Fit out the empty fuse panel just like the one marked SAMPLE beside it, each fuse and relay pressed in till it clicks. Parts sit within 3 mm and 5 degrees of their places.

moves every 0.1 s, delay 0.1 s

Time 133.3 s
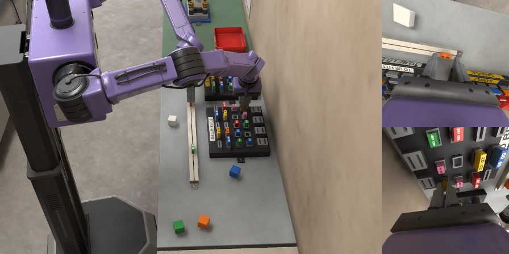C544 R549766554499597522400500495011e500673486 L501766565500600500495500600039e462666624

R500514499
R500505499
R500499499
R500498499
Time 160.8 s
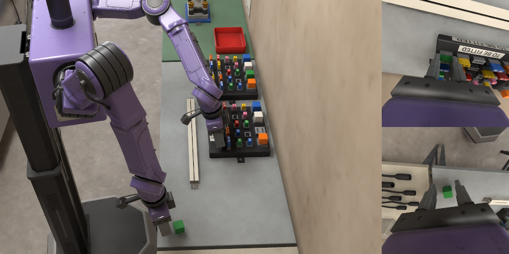C544 R485766426513599504469500595046e462629425 L527766508523597501495500600028e474678573

hold
hold
R501499500500506500500 L499499500500500500510
R503498501500513499500 L499500500500500500507
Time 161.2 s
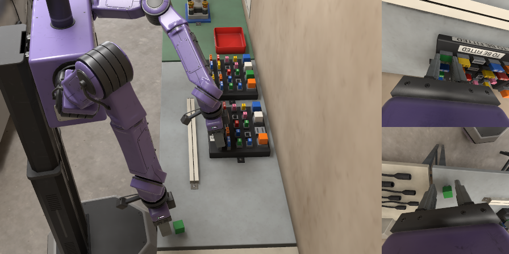C544 R485766426513599504469500595046e462629425 L527766507522597501495500600036e474678573

R504498501500519499500
R504499501500522499500 L500500501
R504500500500524499500 L501492501
R504500500500524499500 L500481501
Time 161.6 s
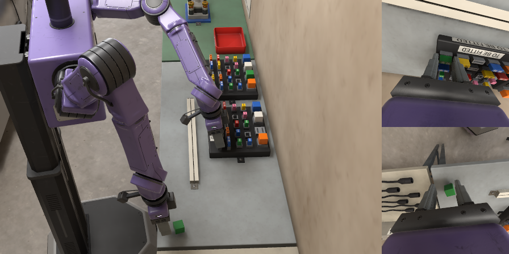C544 R486766426514599501491500600046e464629428 L527765508522597501495500600035e474678573

R503499500500525499500 L495466503500500502500
R503499500500525499500 L487455506500500505500
R502499501500525499500 L475451513500500507500
R503500501500524499500 L464454519500500509525
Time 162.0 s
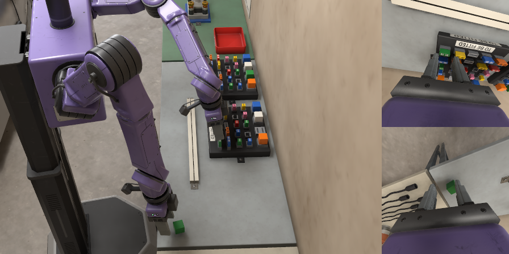C544 R487766426515599497519500598046e467628431 L523753509519598501495500600035e474670577

R503500501500524499500 L453463525500500510500
R503499500500525499500 L447471529500500511500
R503499500500525499500 L443481530500500511500
R502499500499525499500 L444488530500500511500
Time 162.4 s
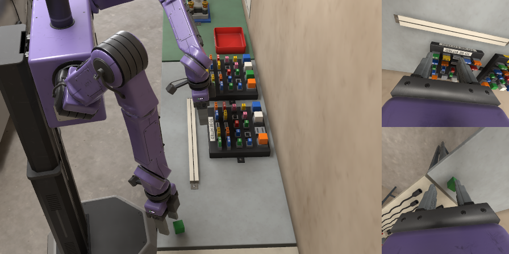C544 R488766426515599493546500589046e469628434 L508742517509600500495500600060e472660590

R502500500499524499500 L453496525500500509500
R502500500499524499500 L464501519500500507500
R503500500499525499500 L478503512
R503500500499525499500
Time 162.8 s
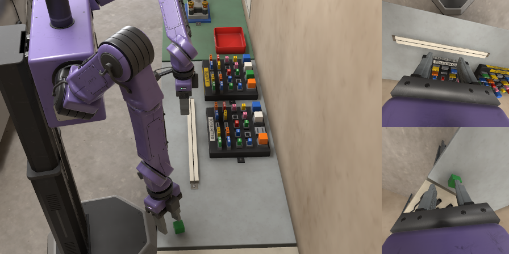C544 R489766426513598488568500573046e472628438 L495741524501600500495500600060e470658599

R502500500499525499500
R502500500500524499500
R502500500500524499500
R502500500499524500500
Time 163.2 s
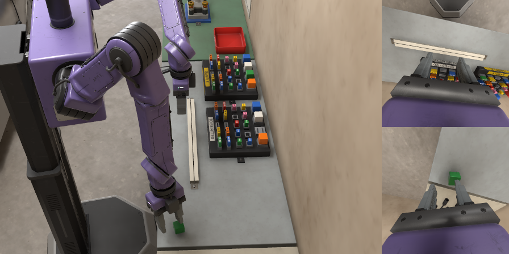C544 R490766426510598484586500552046e475629443 L494742525500600500495500600060e470658600

R502500500499525500500
R503500501499525500500
R503499501499525500500
R502499501499525500500
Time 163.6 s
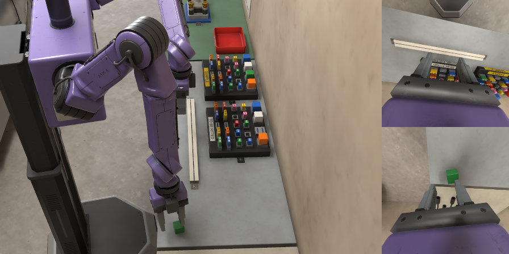C544 R491766426505598481597500526046e479630451 L494742525500600500495500600060e470658600

R501500501499524500500
R501500501499524499500
R501500501499525499500
R502500501499525500500
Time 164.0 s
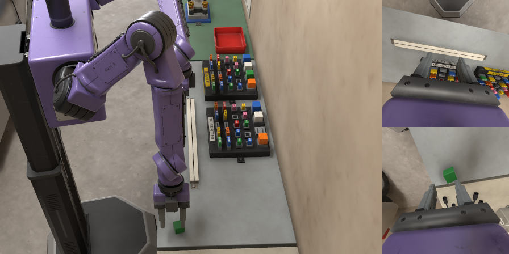C544 R491766426500598479600500498046e483631460 L494742525500600500495500600060e470658600

R502500501499525500500
R502500501499524500500
R502499501499524500500e510518539
R502499501499524500500
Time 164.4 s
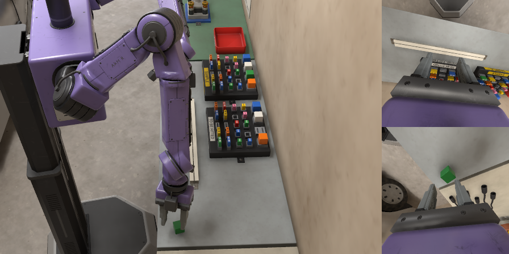C544 R491766426494598479597500474046e486635470 L494742525500600500495500600060e470658600

R502500502499525500500
R501500502499525501500
R501500502499525501500
R501500501500525501500
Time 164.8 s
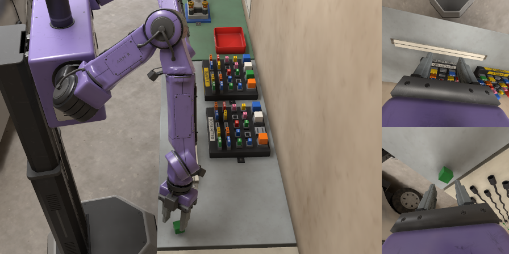C544 R492766427487597480584500445046e489642483 L494742525500600500495500600060e470658600

R502500501500525500500
R502500502500525500500
R502500502499525501500
R502500502499524501500
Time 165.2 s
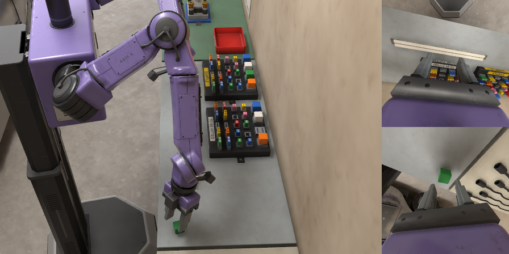C544 R493766427483597484568500427046e490645485 L494742525500600500495500600060e470658600

R501500502499524501500
R502500502499524501500
R503501502500523501500e505511502
R504504503500519501500
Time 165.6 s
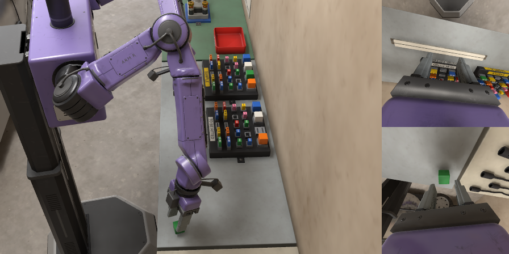C544 R493766428477597489543500410046e492649487 L494742525500600500495500600060e470658600

R504511502500513500500
R502518502
R501516501
R500510500
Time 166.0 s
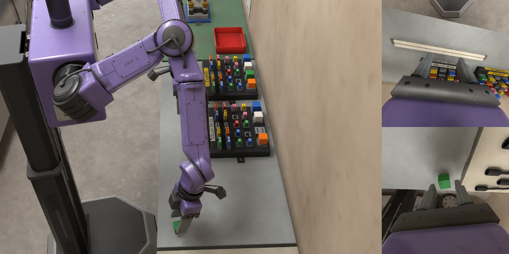C544 R494769429476597492532500405046e494652486 L494742525500600500495500600060e470658600

hold
hold
hold
R500505500
R500509500
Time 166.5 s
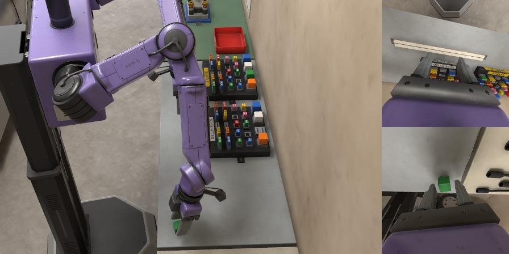C544 R494771429476597492532500405046e495653485 L494742525500600500495500600060e470658600

R500510500
R500507500
hold
hold
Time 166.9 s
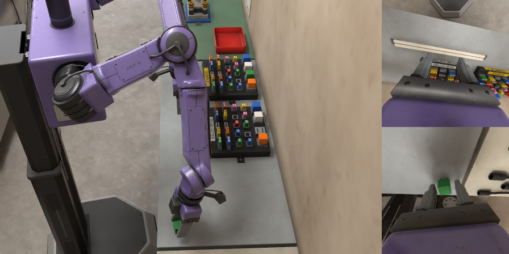C544 R494774429476597492532500405046e496655484 L494742525500600500495500600060e470658600

hold
Re500495493
Re499487481
Re498479469
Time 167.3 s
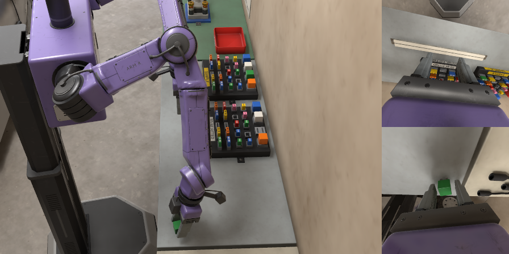C544 R494774429476597492532500405046e496654482 L494742525500600500495500600060e470658600

Re496477463
Re495478462
R500500500e494482463
Re493484465
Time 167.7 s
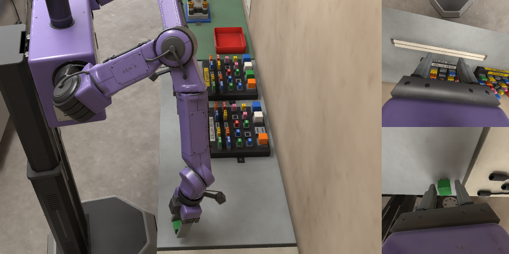C544 R494774429476597492532500405046e494647471 L494742525500600500495500600060e470658600

Re493487466
R500500500500500500460e493490472
R500500500500500500460e496494481
R500500500500500500472e498497491
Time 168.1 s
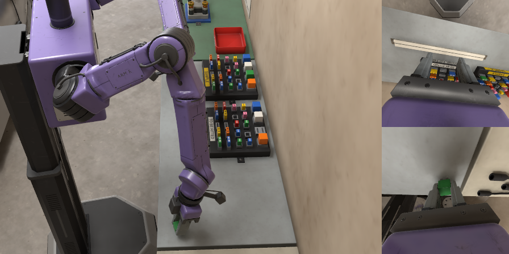C544 R494774429476597492532500405027e492643461 L494742525500600500495500600060e470658600

Re499499497
hold
hold
hold
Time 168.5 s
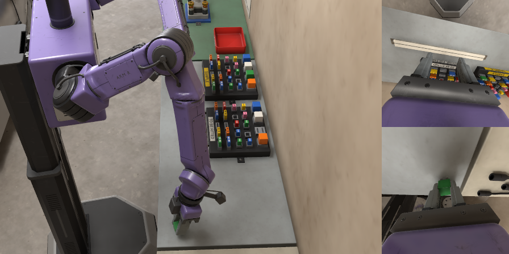C544 R494774429476597492532500405027e492643460 L494742525500600500495500600060e470658600

hold
R500497501500499500500
R502489502500496500500
R504481506500491500500
R508476511500484500500
R512475517500480500500
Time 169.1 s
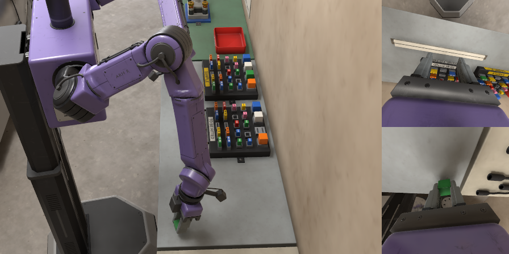C544 R495771430477597491538500407027e490639463 L494742525500600500495500600060e470658600

R515477521500477500500
R517480524500476501500
R519483525500476501500
R520485526500476500500
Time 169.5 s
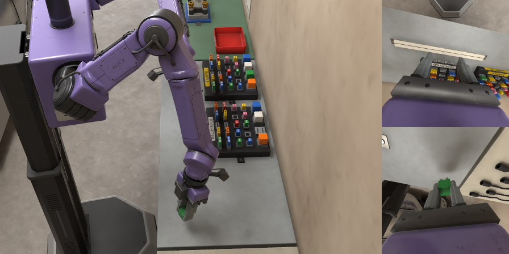C544 R500763436479597485560500420027e485634472 L494742525500600500495500600060e470658600

R521487527500476500500
R520488527500476500500
R520489528500476500500e490493515
R521490528500476500500e490493510
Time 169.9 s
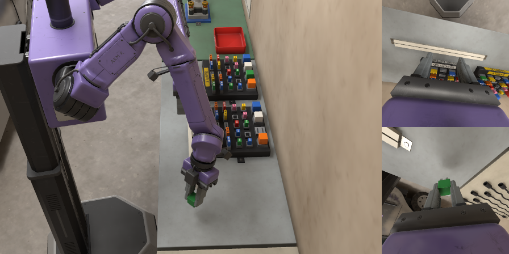C544 R506759444483597480577500436027e482632478 L494742525500600500495500600060e470658600

R521490529500475500500
R522491528500475500500
R521491529500476500500
R521492529500476500500
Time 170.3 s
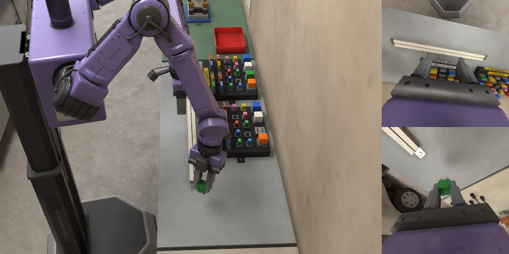C544 R513756453489597476591500460027e479631482 L494742525500600500495500600060e470658600

R521493529501476500500
R522493529501476500500
R522494529501476500500
R522494530500476500500
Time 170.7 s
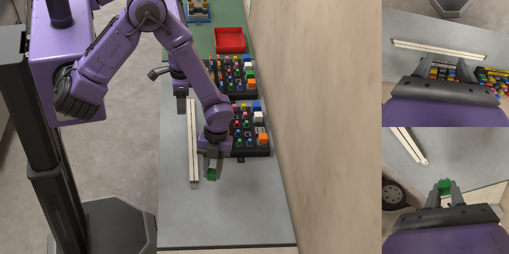C544 R520754464497597474599500489027e477630486 L494742525500600500495500600060e470658600

R522495530500476500500
R522495531500476500500
R521496530500476500500
R521496531500475499500
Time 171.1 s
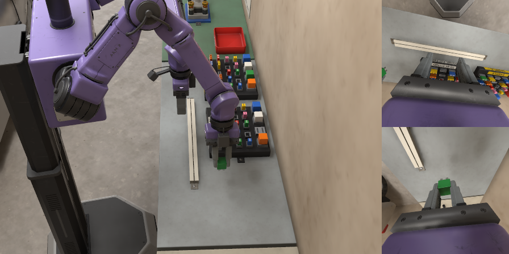C544 R527752472503597474599501513027e476630488 L494742525500600500495500600060e470658600

R522496530500475499500
R522496530501476499500
R522497531501476500500e507504497
R522498531500476500500e508504496
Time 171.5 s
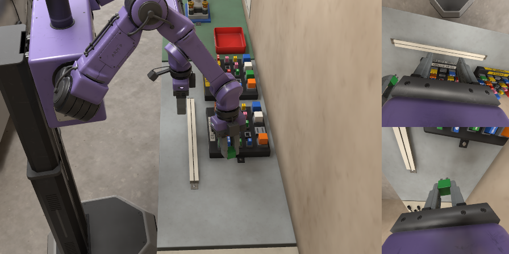C544 R534751483511597477591500542027e477632489 L494742525500600500495500600060e470658600

R522499531500476500500e508506497
R522499531500476500500
R522499531500476500500
R521499532500476500500
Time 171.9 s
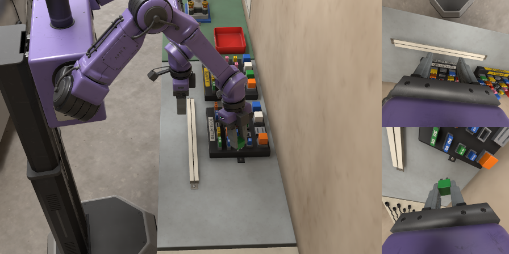C544 R541750492516597480578500562027e479633489 L494742525500600500495500600060e470658600

R521500531500476500500
R521501531501475500500
R521502531501475499500
R521503531501476499500
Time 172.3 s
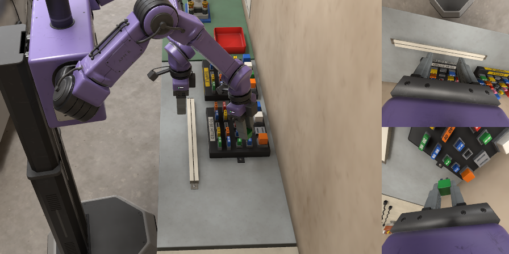C544 R548750502520597484558501581027e483637488 L494742525500600500495500600060e470658600

R521504531500476499500
R518505528500479500500
R512504519500485500500
R506502509
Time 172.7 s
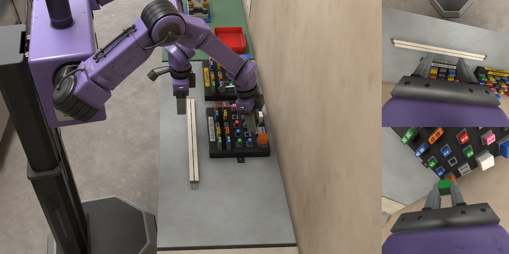C544 R555752513524597491532500595027e488643488 L494742525500600500495500600060e470658600

hold
hold
hold
R506503510500493500500
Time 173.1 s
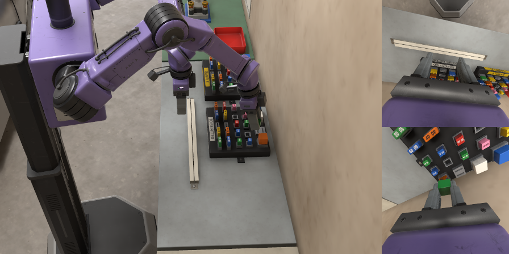C544 R556752514525597493528500596027e488643487 L494742525500600500495500600060e470658600

R513507519500485500500
R517513526500479500500
R517518525500477500500
R513522520500480500500
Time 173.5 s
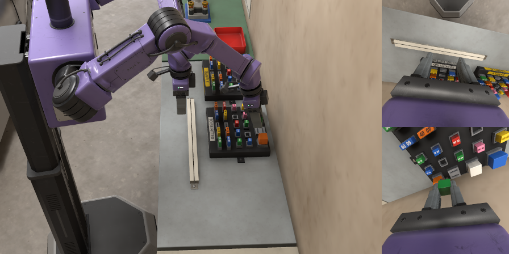C544 R559755520525597496513500599027e492649487 L494742525500600500495500600060e470658600

R509523514501484499500
R504517508501490499500
hold
R500503501
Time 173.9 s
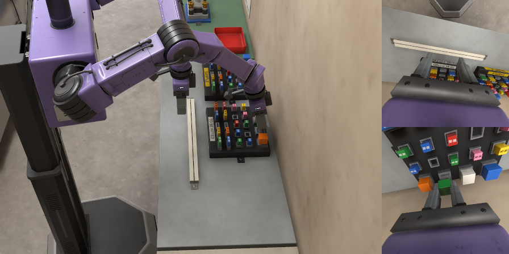C544 R562762525526597501496500600027e495655487 L494742525500600500495500600060e470658600

hold
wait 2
R499500500
R498501500
R497502500
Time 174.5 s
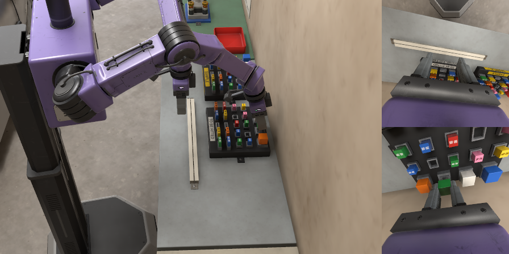C544 R562762525526597502495500600027e495655487 L494742525500600500495500600060e470658600

R498503500
R499506500e503505498
R500511500
R500514500
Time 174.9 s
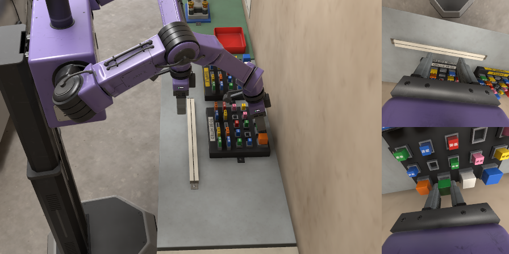C544 R562764525526597502495500600027e496656486 L494742525500600500495500600060e470658600

R499517500
R499520500
R499523500
R499523500
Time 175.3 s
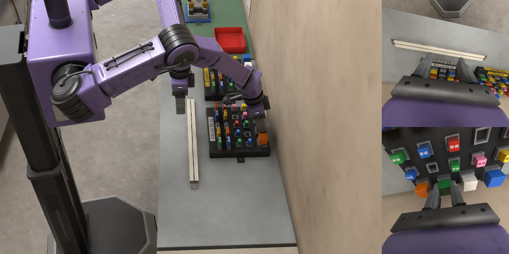C544 R562766525528596502495500600027e496658487 L493741525500600500495500600060e470658600

R499518499
R499509499
R499500499
R499498499
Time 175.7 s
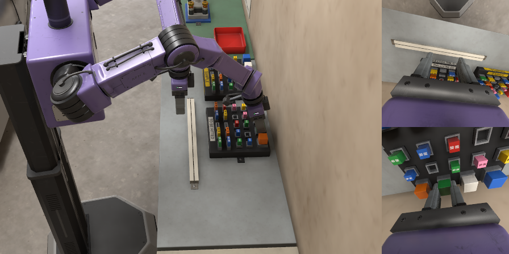C544 R562766525527596501495500600027e496658488 L494742525500600500495500600060e470658600

hold
hold
R499497500
hold
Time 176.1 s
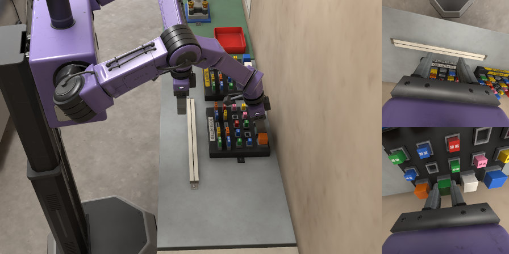C544 R562766525526597502495500600027e496658487 L494742525500600500495500600060e470658600

hold
R499499500500500500510 L489499499
R499500500500500500508 L478497499
L462497498
R499500500 L452498498
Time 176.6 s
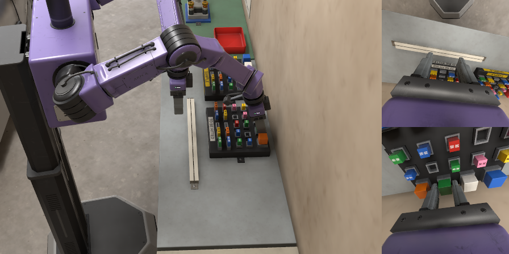C544 R562766525526597502495500600035e496658487 L489741524500600500495500600060e469657601

R500492500 L452501498
R500481499 L460503498
R498465498 L474503499
R494452495
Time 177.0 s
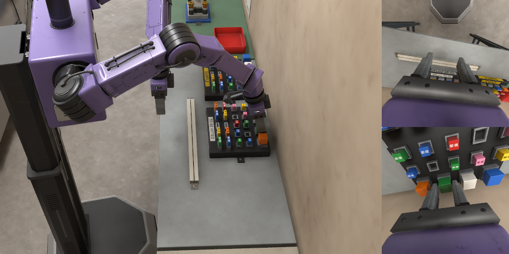C544 R562761525526597502495500600035e495654486 L475742524500600500495500600060e468656602

R485446489
R476446482500500501525e478452476
R467455475e473452474
R463465470e472456473 Le499497499
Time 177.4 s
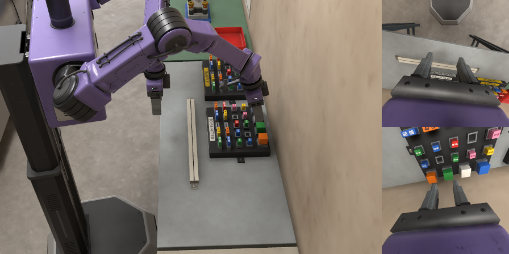C544 R557746521526597502495499600053e490643482 L474742524500600500495500600060e468656602

R464479472e475466479
R471490477e481476485
R481497485e489487492
Re495494496
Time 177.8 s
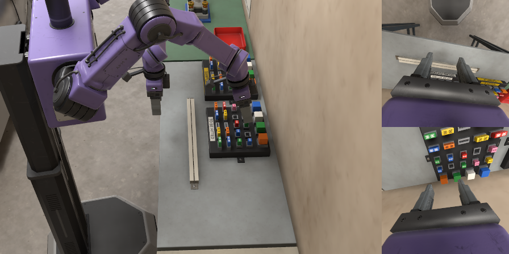C544 R546739512526597502495499600060e481630474 L474742524500600500495500600060e468655601

hold
hold
hold
hold
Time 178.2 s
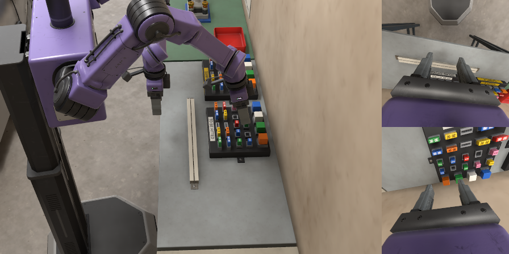C544 R545739511525597502495500600060e481629474 L474742524500600500495500600060e468655601

hold
hold
hold
hold
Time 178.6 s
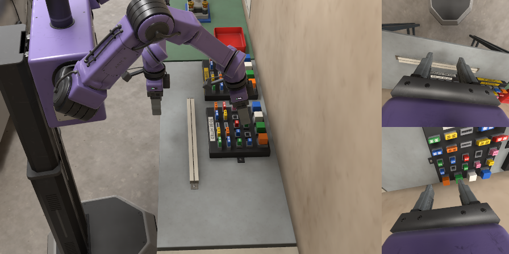C544 R545739511525597502495500600060e481629474 L474742524500600500495500600060e468655601

hold
